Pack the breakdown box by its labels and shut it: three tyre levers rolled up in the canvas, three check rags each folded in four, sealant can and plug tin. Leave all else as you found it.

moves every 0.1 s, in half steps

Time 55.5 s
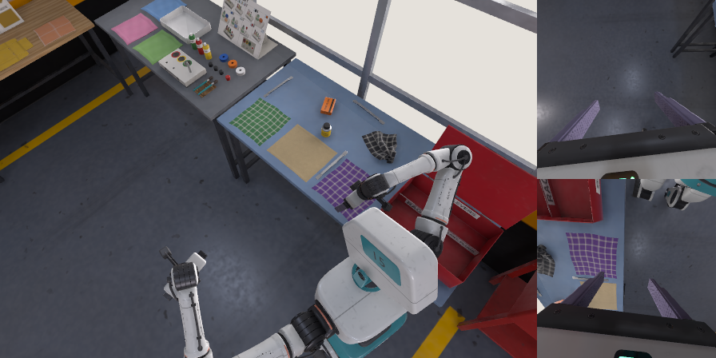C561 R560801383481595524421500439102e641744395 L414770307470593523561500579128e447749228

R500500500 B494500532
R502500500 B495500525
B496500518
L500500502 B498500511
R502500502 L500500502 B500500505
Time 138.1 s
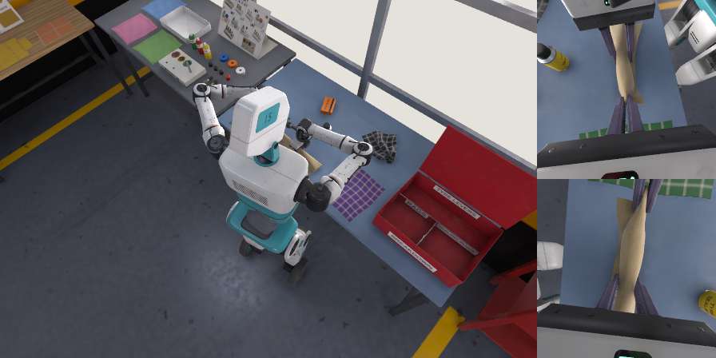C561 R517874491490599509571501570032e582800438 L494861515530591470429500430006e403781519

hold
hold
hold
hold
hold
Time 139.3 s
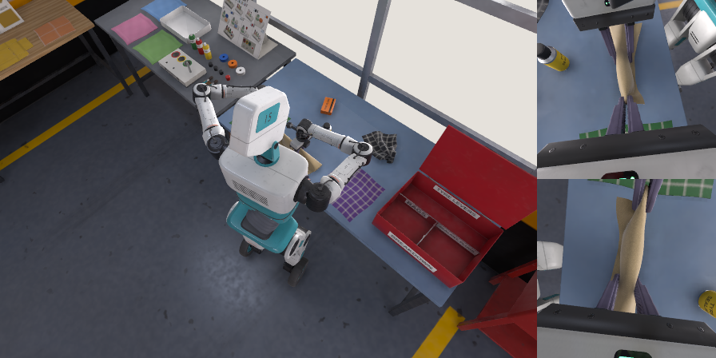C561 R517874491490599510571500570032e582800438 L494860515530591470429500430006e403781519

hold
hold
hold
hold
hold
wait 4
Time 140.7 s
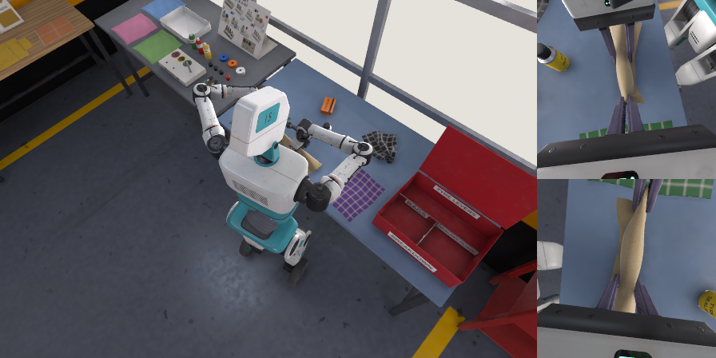C561 R517874491490599510571500570032e582800438 L494860515530591470429500430006e403781519

L500500500500500500540
L500500498500500500540
L500500498500500500540
L500500500500500500540
R500498500 L500500500500500500524
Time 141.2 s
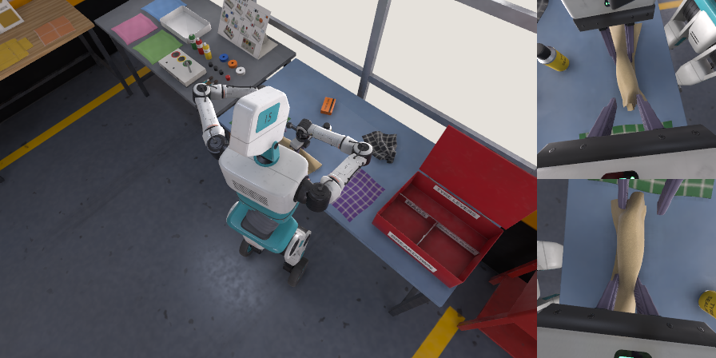C561 R517874491490599510571500570032e582800438 L494861515530591470429500430054e403781519

L500500500
hold
hold
hold
hold
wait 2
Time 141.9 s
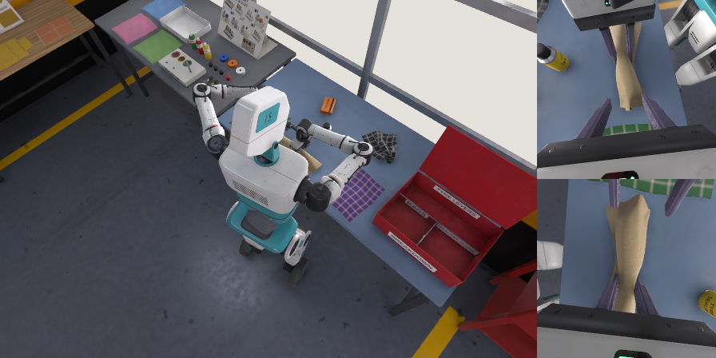C561 R517874491490599510571500570032e582800438 L494861515530591470429500430070e403781519

R500496500500500498500 L494498506
R500494500 L486498512
R500488500498500496500 L481496519
R502484500496500496500 L477494523
R502482500496500496500 L475494525498500496500
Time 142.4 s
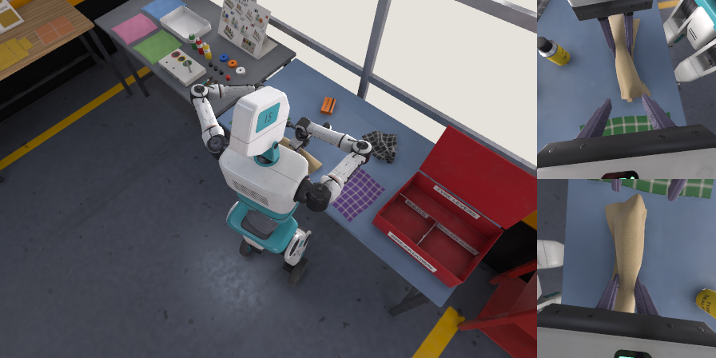C561 R517873491493599508571500570032e581799439 L490859519530590469429500430070e400781518

R502484500496500496500 L473498525496500494500
R500482500496500496500 L473500523494500492500
R500478498496500494500 L475500521490500490500
R502478498496500494500 L479502519490500490500
R502482500496498496500 L481502517490500490500
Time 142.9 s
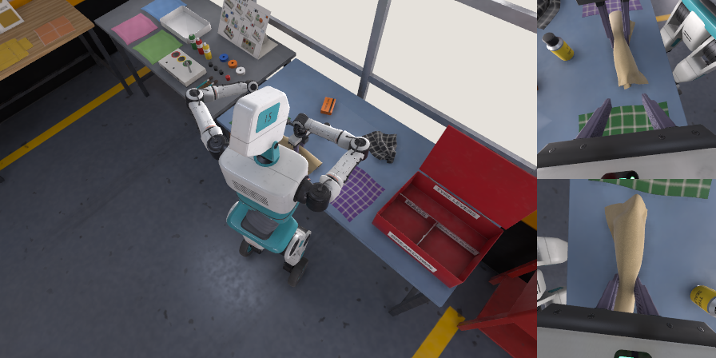C561 R517868491497600504571499570032e579796442 L483860525537585462429500430070e394784516

R502484500496500496500 L480502515488500488500
R502484498496500496500 L480502515488500488500
R500484498496500496500 L482502515490500490500
R500484500 L486502512492500490500e496504498
R502488500498500498500 L488502508492500492500
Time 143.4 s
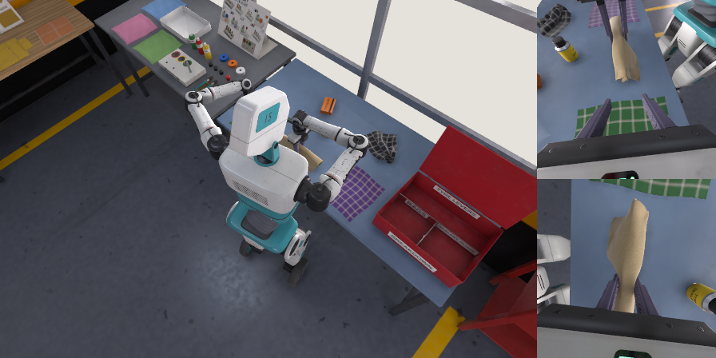C561 R518865491499600501571500570032e577793443 L479860529546576454429500430070e392788515

R502490498498500498500 L490500506494500494500
R500492498498500498500 L494500504
R500494500 L498500502
hold
hold
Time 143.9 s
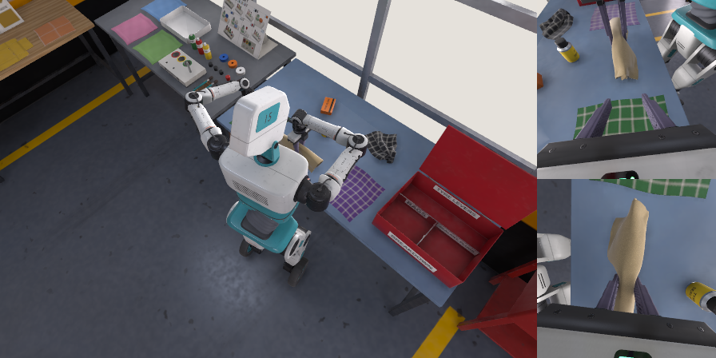C561 R518864491500600500571500570032e576793444 L478860530547574452429500430070e392788515

hold
hold
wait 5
R506478496
R514456492500500502500
R526436485502500502500
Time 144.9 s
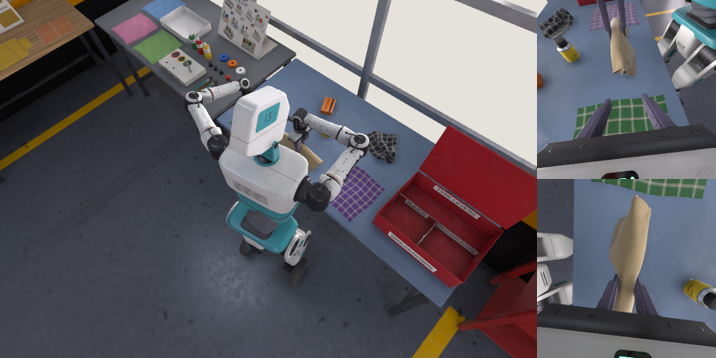C561 R519862490500600501571500570031e578791442 L478860530547574452429500430070e392788515

R535426479502500502500
R545426474502502500500
R551432470504502498500
R557440466504502498500
R563448462504502496500
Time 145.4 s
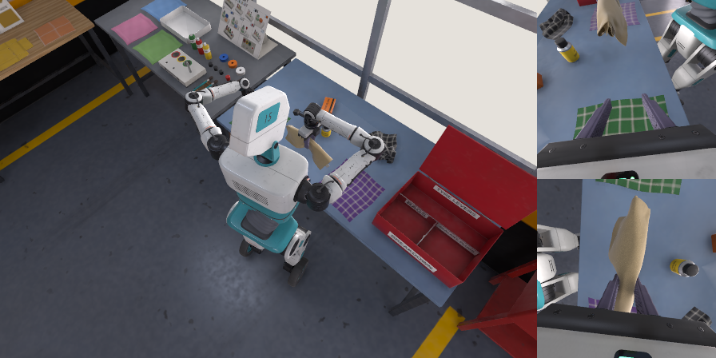C561 R530844484499600505572498570031e590782431 L478860530547574452429500430070e392788515

R567454460504502494500
R567456460
R569460458502500496500
R571466458504500494500
R573474456504502494500
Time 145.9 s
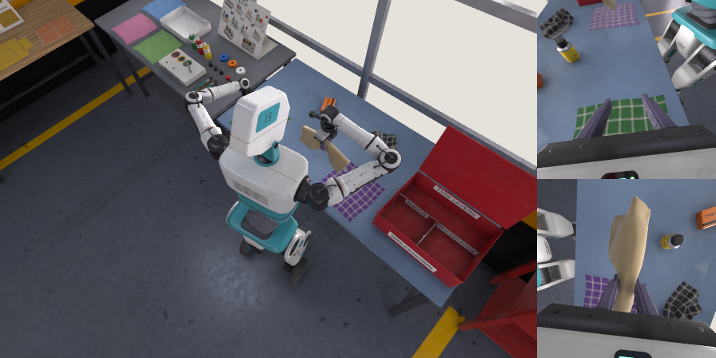C561 R549832472502600509572492569031e601778412 L478860530547574452429500430070e392788515

R575480455504502496500
R577488455502500496500e525498413
R577492455502500494500
R575492455502500494500
R575494455502500494500
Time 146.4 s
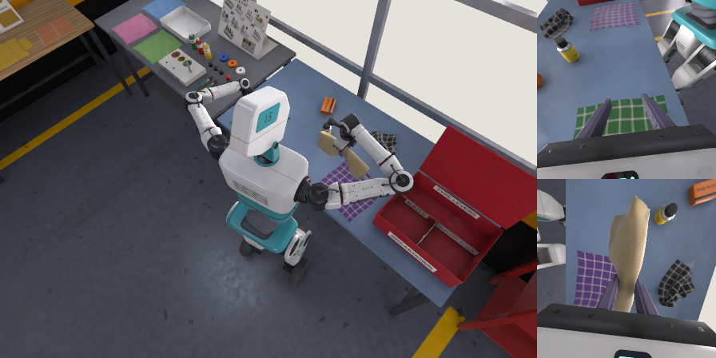C561 R571829459506599514572486568031e607779388 L478860530547574452429500430070e392788515

R577494455504500494500
R576492453504500494500
R576492453502500494500
R577494455502502494500
R577494455502502496500
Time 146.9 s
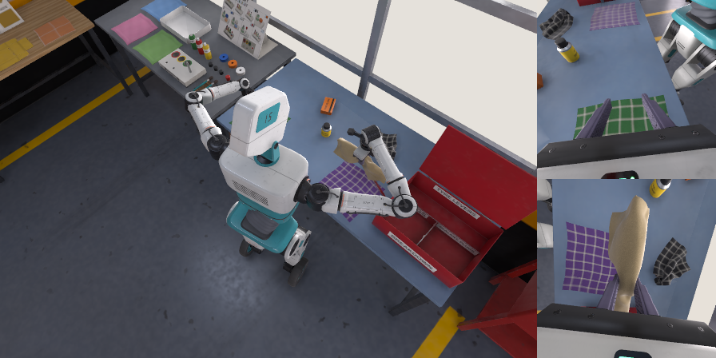C561 R593828446510598518572480567031e606783365 L478860530547574452429500430070e392788515

R577494455502500494500
R577494455504500494500
R576494453504500494500
R576496453502500494500
R574500454502502494500
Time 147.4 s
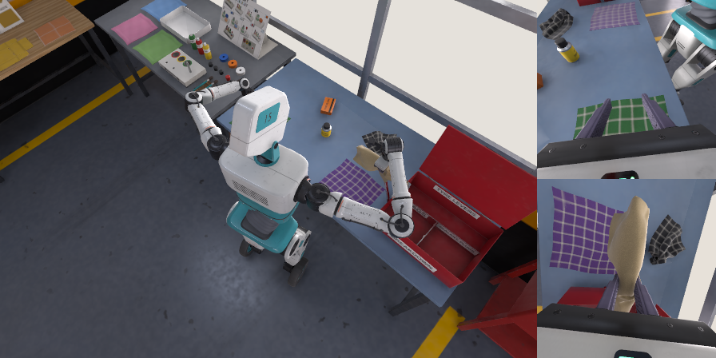C561 R614827434514597521570475566031e600784348 L478860530547574452429500430070e392788515

R574502452504502494500
R574502452504500494500
R572504450502500496500
R572506450502500496500
R572504452504500494500
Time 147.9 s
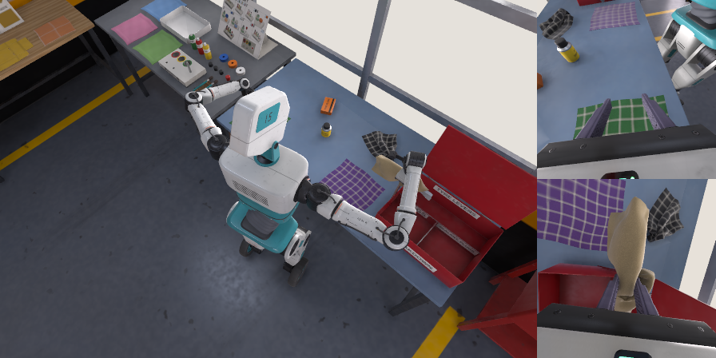C561 R634829420518595525570470565031e594785337 L478860530547574452429500430070e392788515

R572502454504500494500e487506478
R572502454504502494500e492508486
R574502452504502494500e492504486
R574502452504500494500e494500490
R572502452504500494500e498500496
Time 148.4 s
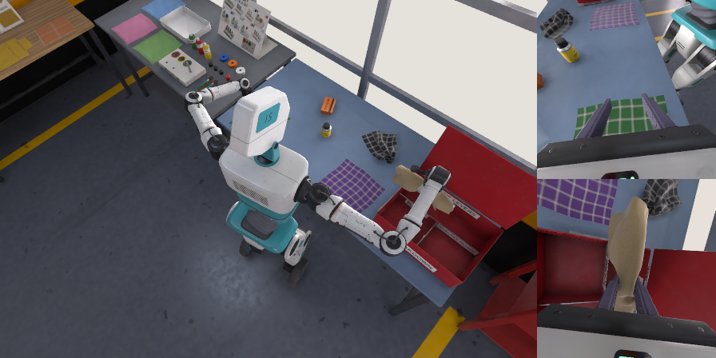C561 R655830407522593529568464564031e591786333 L478860530547574452429500430070e392788515

R572504452504500494500e504500502
R572502452504502494500e504500506
R567502456504502494500e508500508
R559502462502500494500e508502512
R547500470502500494500
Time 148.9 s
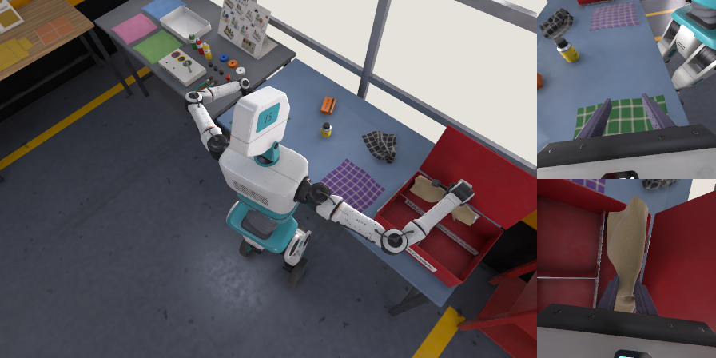C561 R674832394526591532567459562031e593786336 L478860530547574452429500430070e392788515

R533498479
R518496489
hold
hold
hold
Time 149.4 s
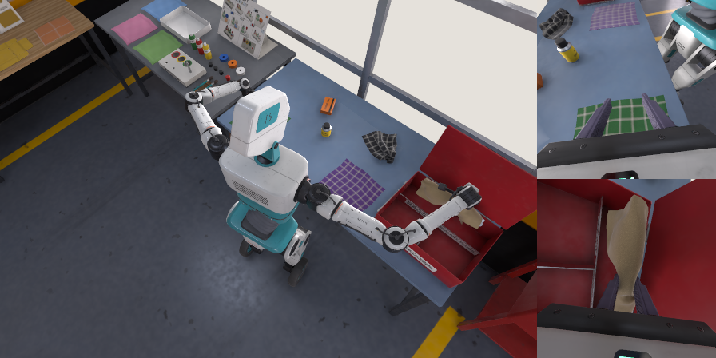C561 R678832391527591532566458562031e594786337 L478860530547574452429500430070e392789515

R498498498502500500500
hold
hold
R500496500
hold
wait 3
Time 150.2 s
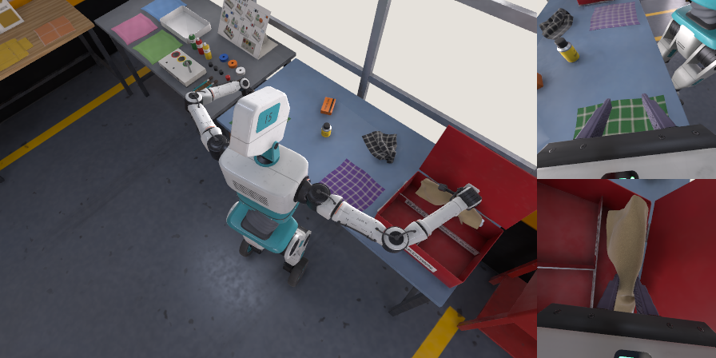C561 R678833391527591533566458562031e594786337 L478860530547574452429500430070e392789515

R500504502502500498500
R502514504504500498500
R504522504506500496500
R506528506506500496500
R506530506506500496500
